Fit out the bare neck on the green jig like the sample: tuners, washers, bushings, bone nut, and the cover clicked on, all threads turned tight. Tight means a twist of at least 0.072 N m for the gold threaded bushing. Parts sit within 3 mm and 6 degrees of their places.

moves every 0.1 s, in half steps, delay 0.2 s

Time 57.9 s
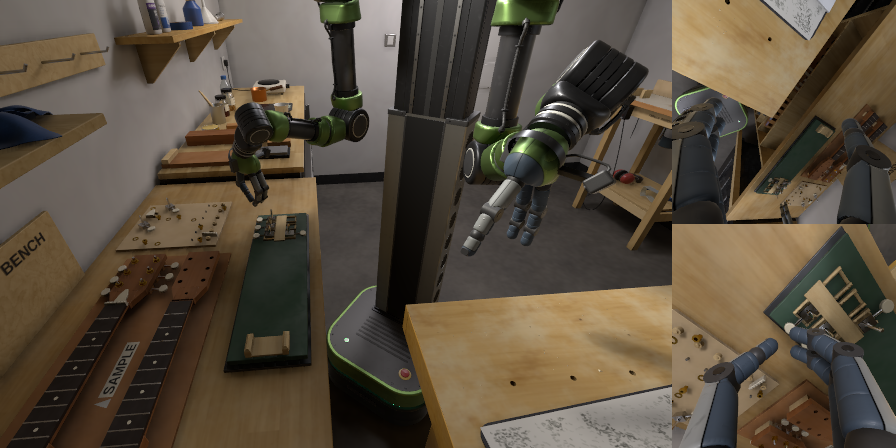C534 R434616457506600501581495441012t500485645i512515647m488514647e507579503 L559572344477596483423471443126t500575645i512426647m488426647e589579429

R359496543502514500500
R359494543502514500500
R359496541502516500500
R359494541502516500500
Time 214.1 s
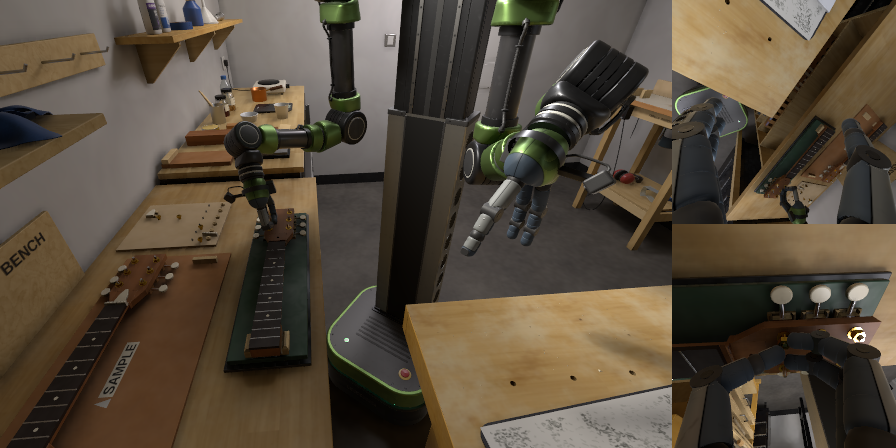C534 R455626433517598510489492599000t500492628i512512633m488507630e507579503 L559572344477596483423471443126t500575645i512426647m488426647e589579429

R500502500500550500500
R500502500500550500500
R500502500498552500500
R500502502498552500500
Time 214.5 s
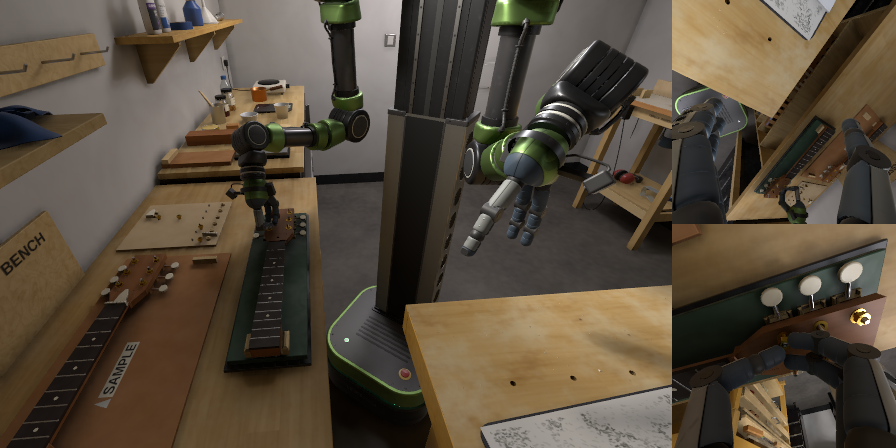C534 R455626433518598507512491599000t500493628i512512633m488507630e509579506 L559572344477596483423471443126t500575645i512426647m488426647e589579429

R498504502498550500500
R500504502496538502500
R500504502494526504500
hold
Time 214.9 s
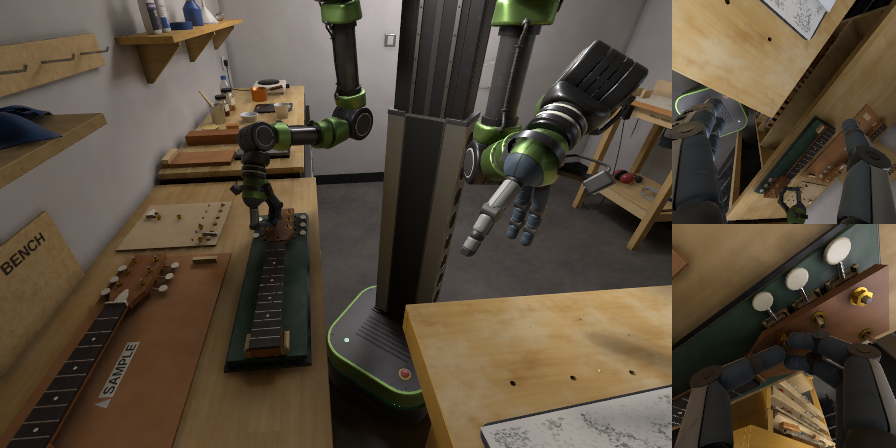C534 R455626433519598501539492592000t500493628i512512633m488507630e512578509 L559572344477596483423471443126t500575645i512426647m488426647e589579429

hold
hold
hold
hold
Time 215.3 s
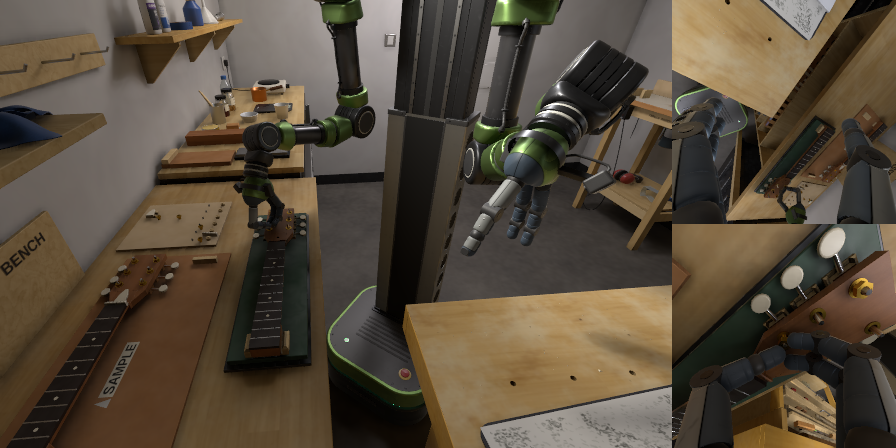C534 R455626432517598496546495589000t500493628i512512632m488507630e514577511 L559572344477596483423471443126t500575645i512426647m488426647e589579429

Ri500495498
R500500502i500496499
Rt500501500i500499500
Rt500499500i500501500m500501500
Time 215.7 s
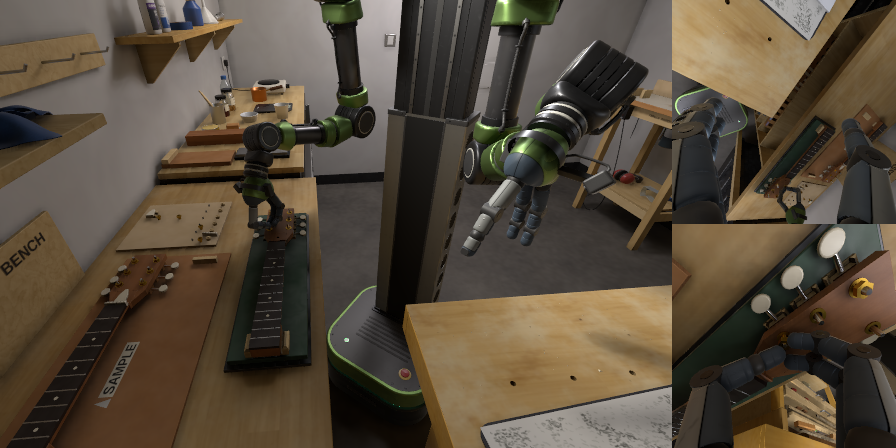C534 R455626432517598496546495589000t500493628i512512632m488507630e514577511 L559572344477596483423471443126t500575645i512426647m488426647e589579429

Rt500498500i500502500m500503500
Rt500496500i500503499m500504500
Rt500495500i500504499m500505500
R502500502i500503500m500503500
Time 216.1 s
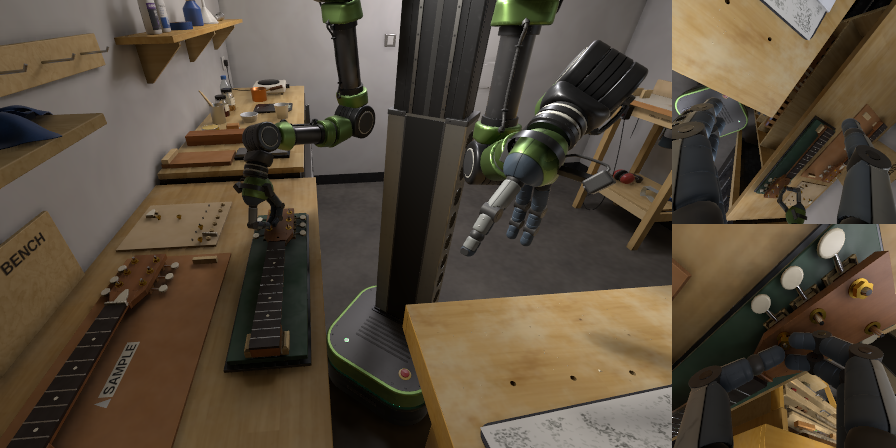C534 R455626432517598497546495589003t500491628i512514633m488509630e514577511 L559572344477596483423471443126t500575645i512426647m488426647e589580429

Rt500497501i500500499m500503501
R502498502t500498501i500498499
R502492502t500498501
R500488502m500501500
R500488502t500499501m500501500
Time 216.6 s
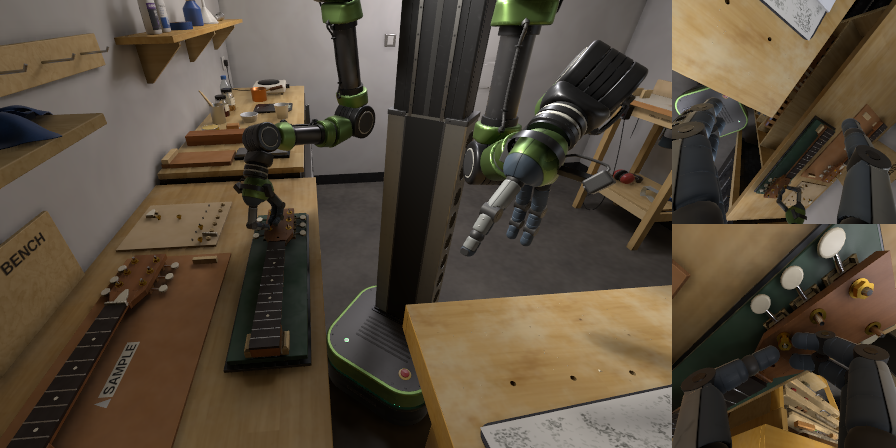C534 R455626432517598497546495589010t500487628i512516631m488513630e514577511 L559572344477596483423471443126t500575645i512426647m488426647e589579429

hold
hold
hold
hold
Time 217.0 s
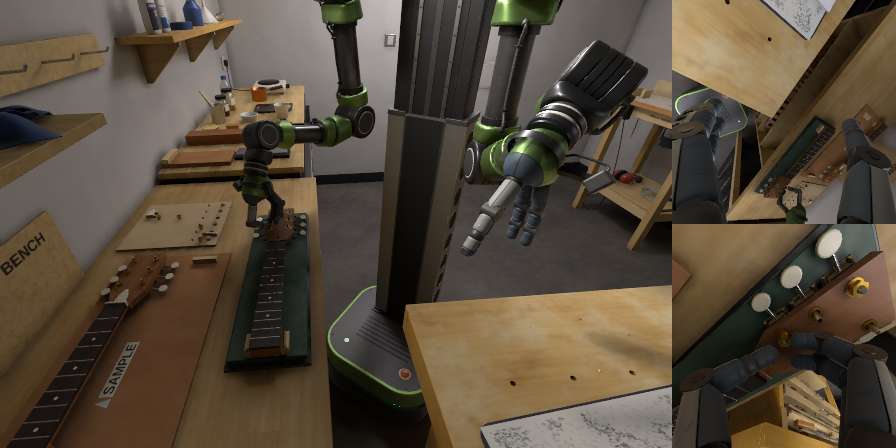C534 R455625432517598497546495589012t500485629i512515631m488514631e514577511 L559572344477596483423471443126t500575645i512426647m488426647e589579429

R500498502502490502500
R498498502504480504500
R496498504505472508500
R496500504507470508500
R496500504507470508500
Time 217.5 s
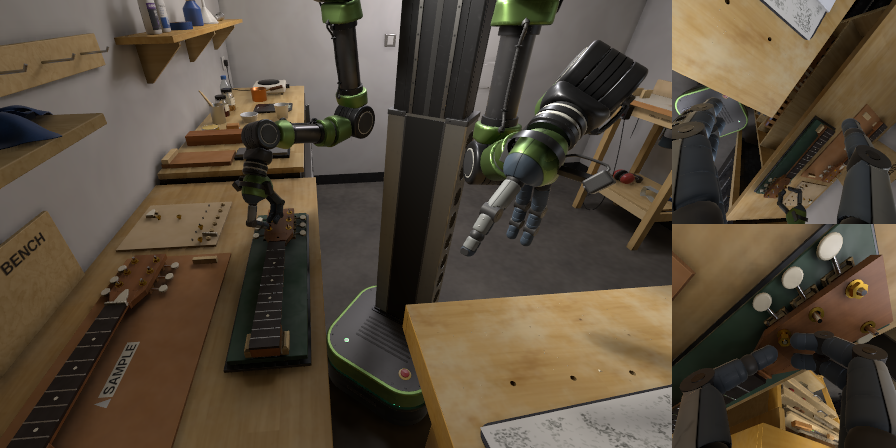C534 R454625432516599499541494591012t500485629i512515631m488514631e513578510 L559572344477596483423471443126t500575645i512426647m488426647e589579429

R496500504507468508500
R496498504507468508500
R498498504507468508500
R498498504507468508500
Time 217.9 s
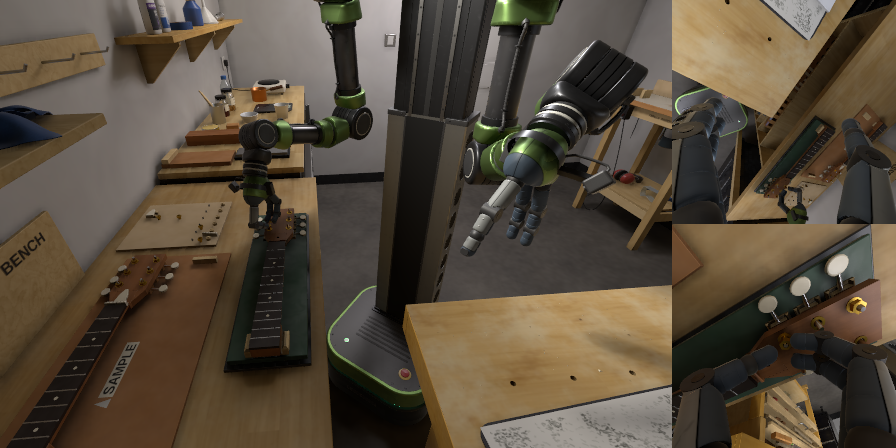C534 R453625433511599505525492596012t500485629i512515631m488514631e511578509 L559572344477596483423471443126t500575645i512426647m488426647e589579429

R496498504507468508500
R496498504507468510500
R496500504505470508500
R498502504504478506500
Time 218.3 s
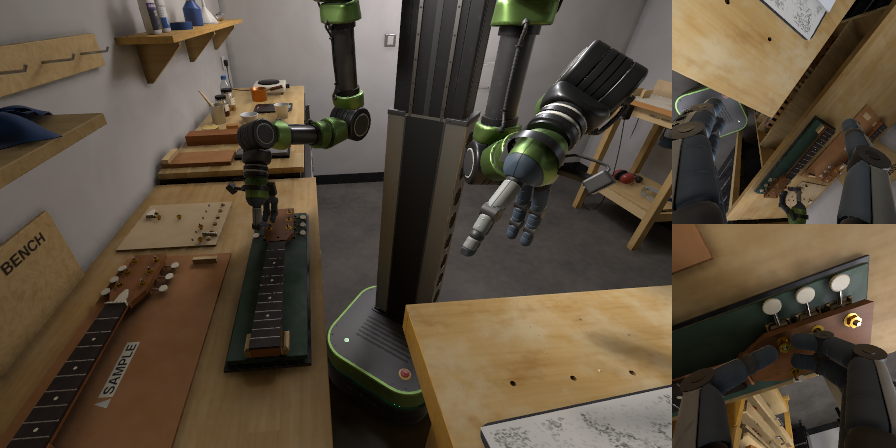C534 R452625433505599511508489599012t500485629i512515631m488514631e509578507 L559572344477596483423471443126t500575645i512426647m488426647e589579429

R500506504
R500506502
hold
hold
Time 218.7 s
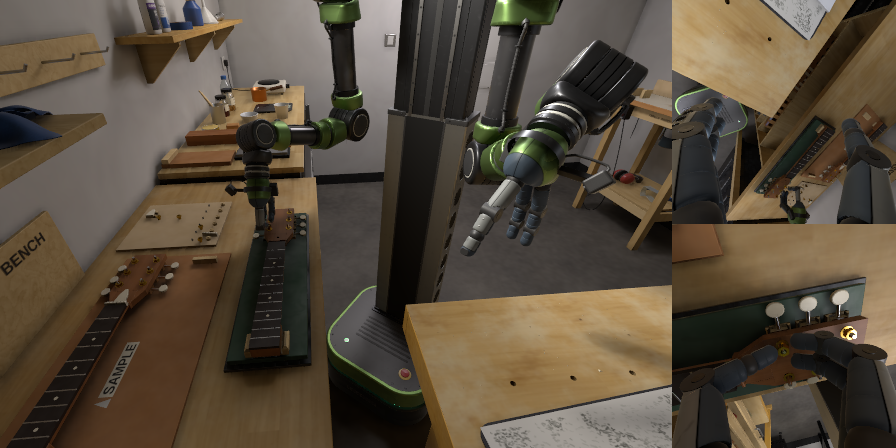C534 R452625434500599513497487599012t500485629i512515631m488514631e509578507 L559572344477596483423471443126t500575645i512426647m488426647e589579429

Rt500504500i500495499m500496500
Rt500505500i500494499m500495500
Rt500505500m500495500
Rt500505500i500495500m500495500
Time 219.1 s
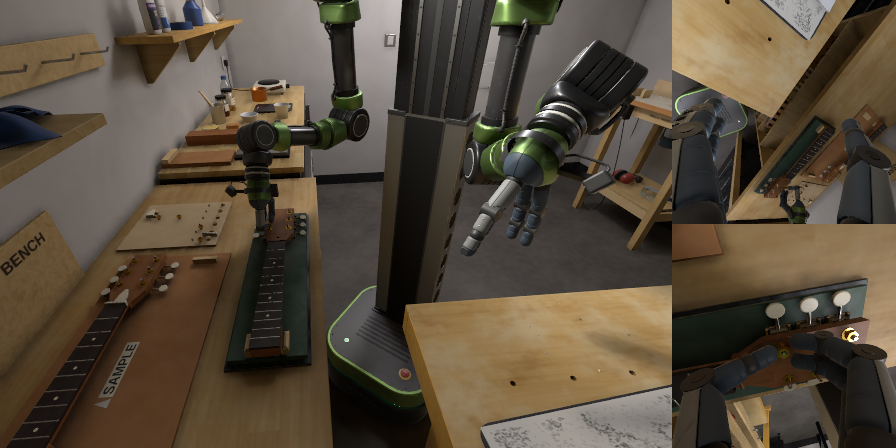C534 R452626434500599513497487599010t500486629i512514631m488513631e509578507 L559572344477596483423471443126t500575645i512426647m488426647e589579429

Rt500499500i500495500m500500499
Rt500499500i500495500m500500499
Rt500502499i500500499m500497498
Rt500504498i500501499m500496498
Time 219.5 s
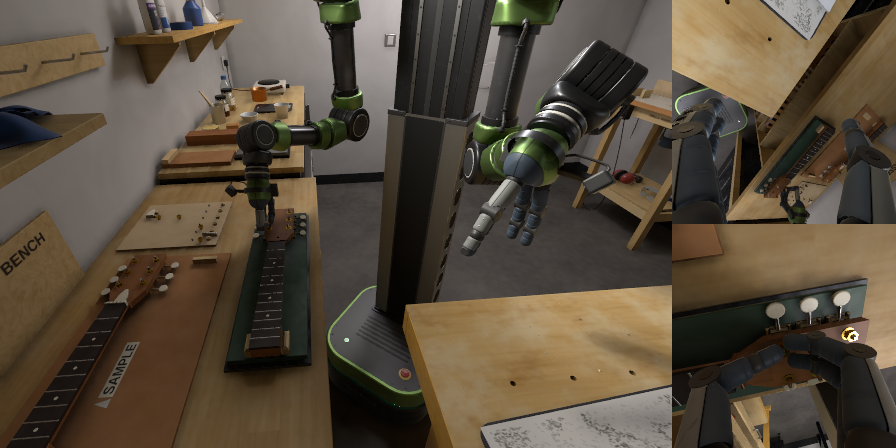C534 R452625434500599513497487599001t500490630i512506630m488510631e509578507 L559572344477596483423471443126t500575645i512426647m488426647e589579429

hold
R502498502
R502496502
hold
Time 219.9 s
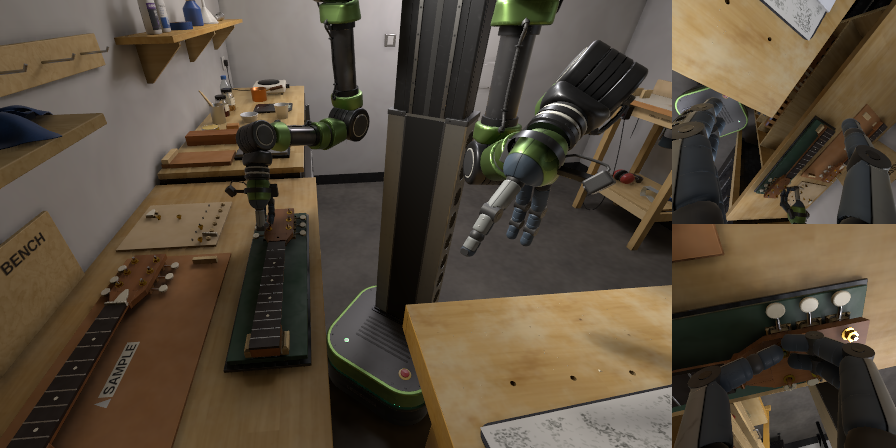C534 R452625434500599513497487599001t500491629i512506629m488510631e509578507 L559572344477596483423471443126t500575645i512426647m488426647e589579429

hold
R502500502
R502502502
R502506502
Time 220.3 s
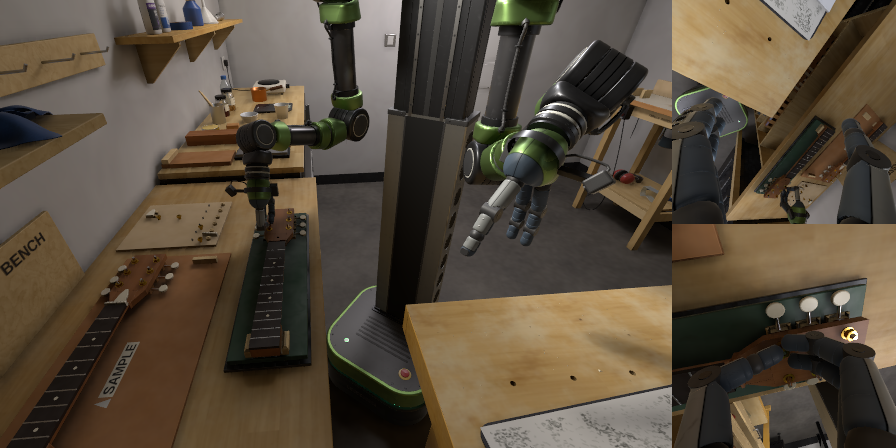C534 R452625434500599513497487599001t500491629i512506629m488510631e509578507 L559572344477596483423471443126t500575645i512426647m488426647e589579429

R500506502
hold
R500502502
hold
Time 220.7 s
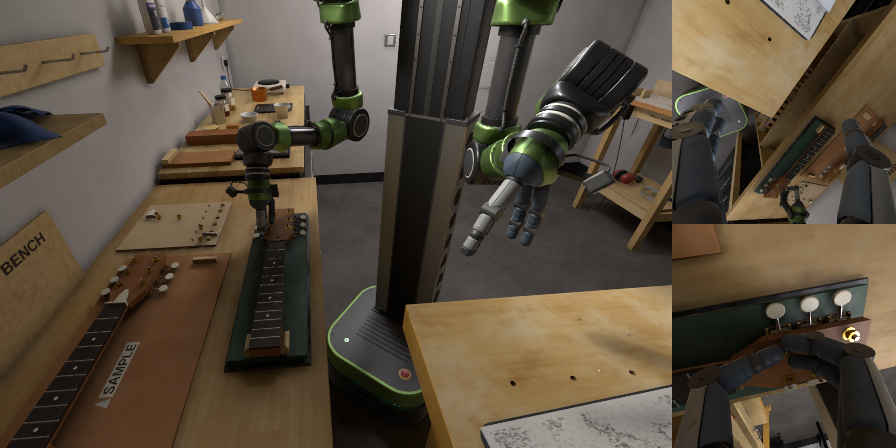C534 R452626434500599514497487599001t500491629i512506629m488511631e509578507 L559572344477596483423471443126t500575645i512426647m488426647e589579429

hold
hold
Rt500501499m500498499
Rt500501500m500499500
Rt500498500i500502500m500502500
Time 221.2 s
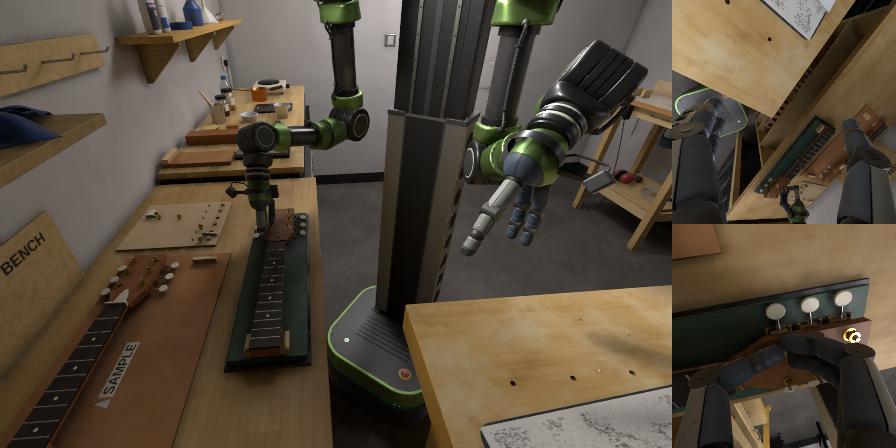C534 R452626434500599513497487599001t500491629i512506629m488511631e509578507 L559572344477596483423471443126t500575645i512426647m488426647e589579429

Rt500497500i500503500m500503500
Rt500495500i500506500m500505500
Rt500495500i500506500
Ri500505501m500502499
Rm500500499
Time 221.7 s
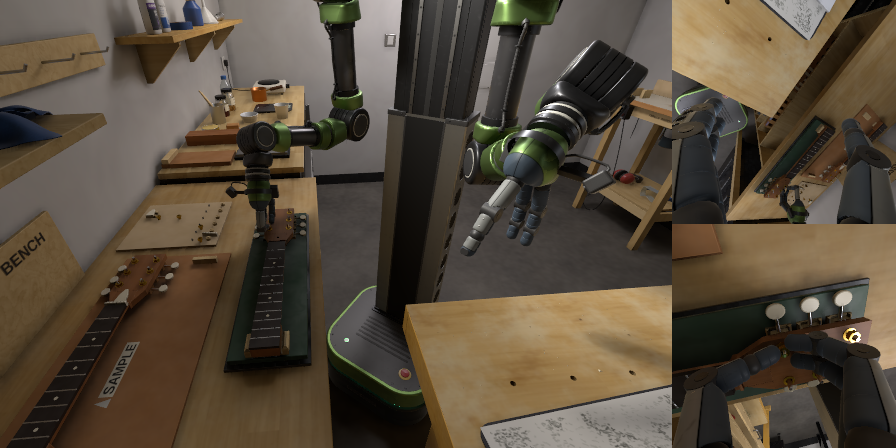C534 R452626434500599513497487599008t500487629i512510629m488514631e509578507 L559572344477596483423471443126t500575645i512426647m488426647e589579429

R500488502
R498468504
R475456512498508500500
R436458528496520502500
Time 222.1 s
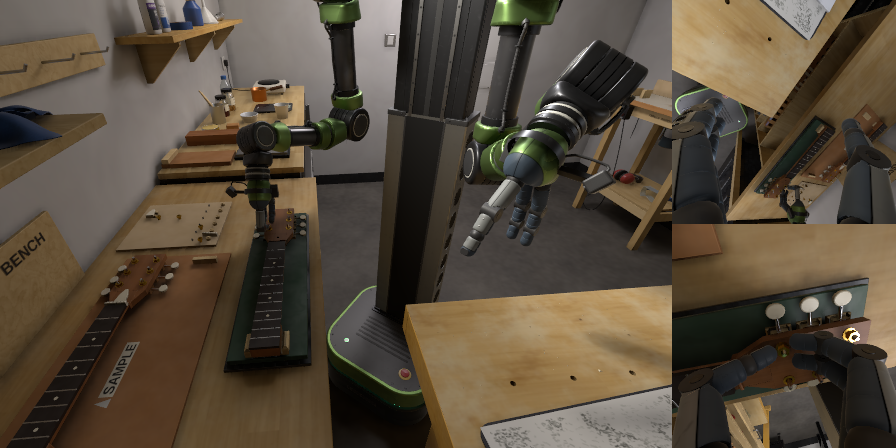C534 R452626434500599513497487599013t500484629i512514630m488515631e509578507 L559572344477596483423471443126t500575645i512426647m488426647e589579429

R397470542494530502500
R373482550492536499500
R362490555492540499500
R360494557492542499500
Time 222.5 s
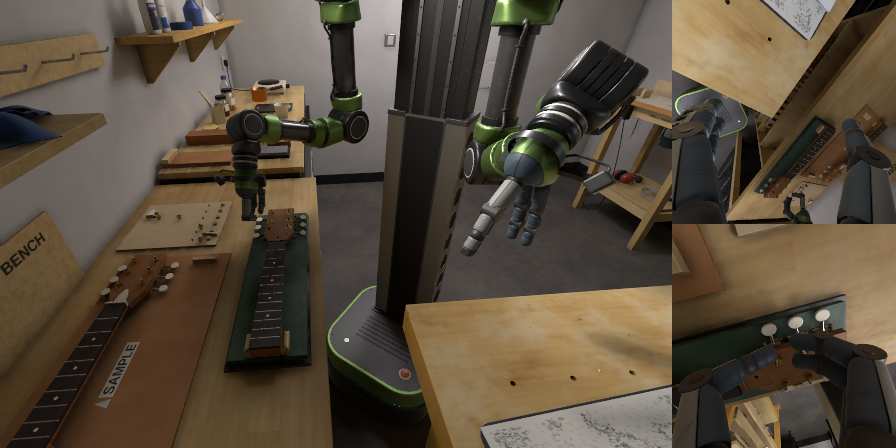C534 R442620438501599511508489599013t500484629i512514630m488515631e508579504 L559572344477596483423471443126t500575645i512426647m488426647e589579429

R360496557492542499500
R362496557492542499500
R362496557492542499500
R360496557492542499500
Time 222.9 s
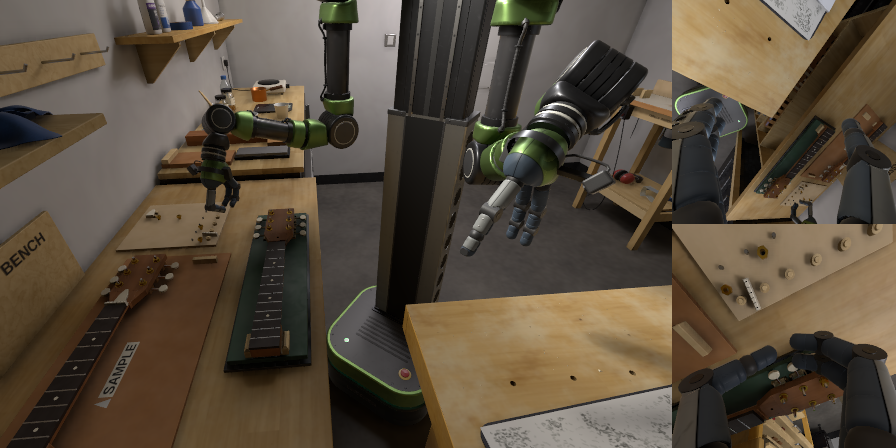C534 R417619447505600505532494594013t500484629i512514630m488515631e497580495 L559572344477596483423471443126t500575645i512426647m488426647e589579429

R360496557492540498500
R360496557494540498500
R370508554494538498500
R387532547494534498500
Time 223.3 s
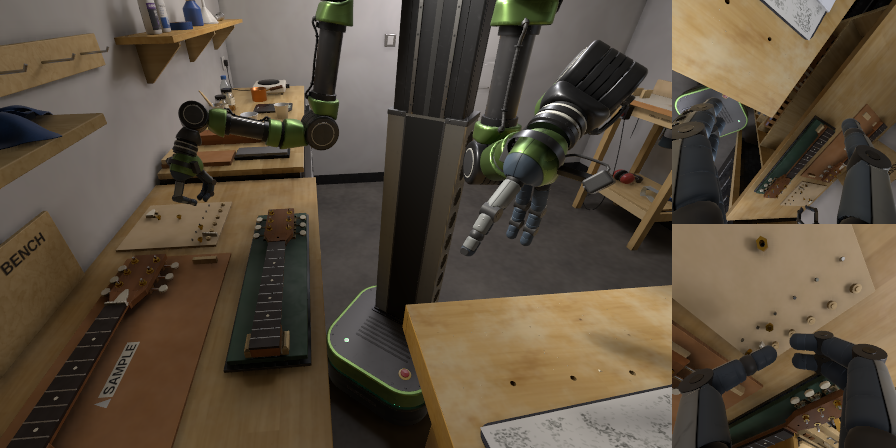C534 R398618455507600500550497586013t500484629i512514630m488515631e487579493 L559572344477596483423471443126t500575645i512426647m488426647e589579429

R418556535496526498500
R453572521
R481568509
R498552504
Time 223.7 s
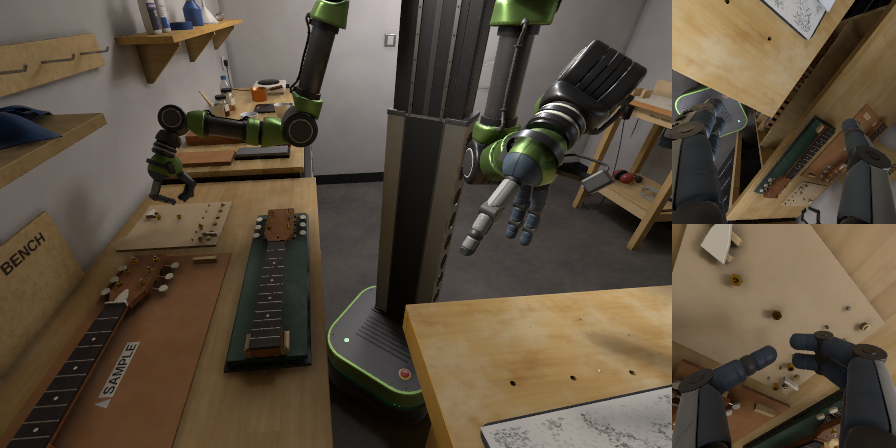C534 R379625462509600495565498576013t500484629i512514630m488515631e471575492 L558572344477596483423471443126t500575645i512426647m488426647e589579429

R502532500
R502518500
R502508500
hold
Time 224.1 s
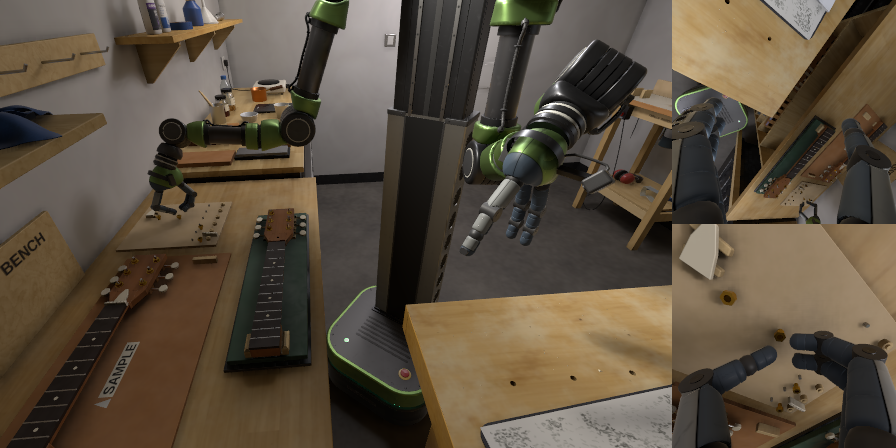C534 R379632462508600495566498575013t500484629i512514630m488515631e471575492 L558572344477596483423471443126t500575645i512426647m488426647e589579429

hold
hold
hold
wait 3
R500502500
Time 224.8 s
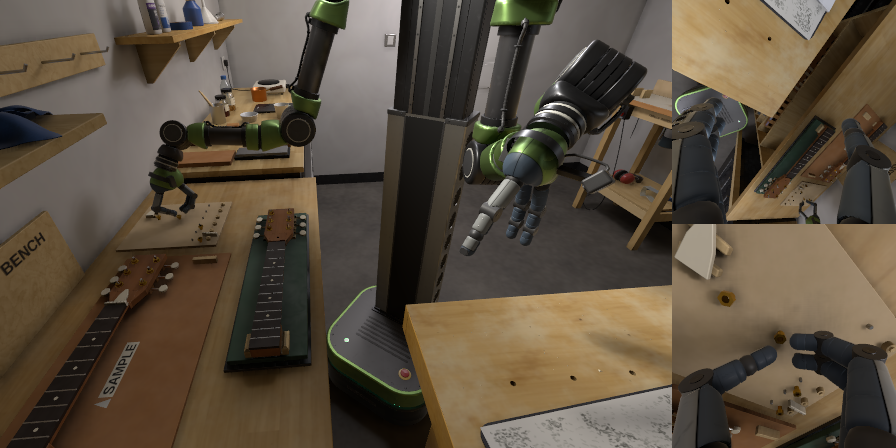C534 R379633462508600495566498575013t500484629i512514630m488515631e471575492 L558572344477596483423471443126t500575645i512426647m488426647e589579429

R500506500
R500510500
R500510500
R500508500
hold
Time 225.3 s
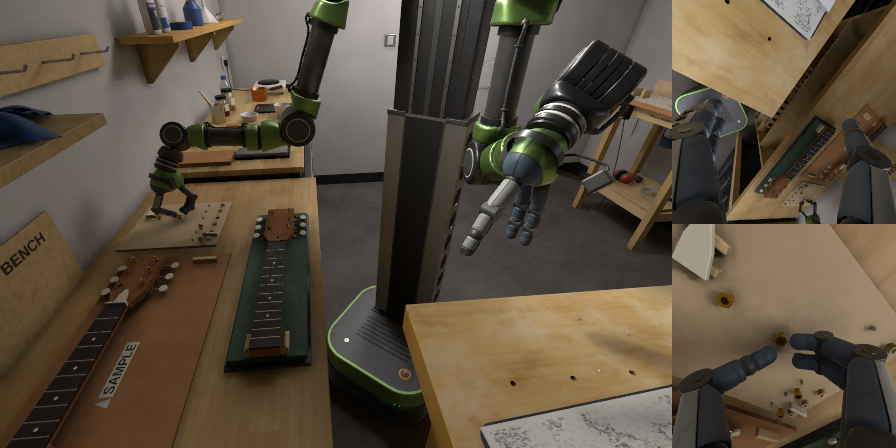C534 R378635462508600495566498575013t500484629i512514630m488515631e471575492 L558572344477596483423471443126t500575645i512426647m488426647e589579429

hold
R502500502
Rt500504500i500496500m500496500
Ri500495500m500495500
Rt500504500m500495500
